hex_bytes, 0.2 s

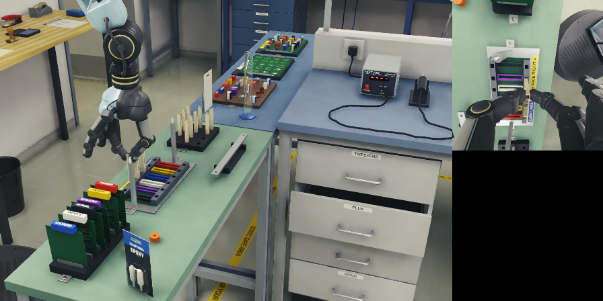R -238 616 1178, -5 100 2, -94 -5 34, 1, tips 0 -13 174, 30 96 176, 0 11 177, -30 94 176. Camera 1470, 0 46 89, 100 0 0

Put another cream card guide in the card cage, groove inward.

7FB804824800800800FFF800800800800800800800800800800800800
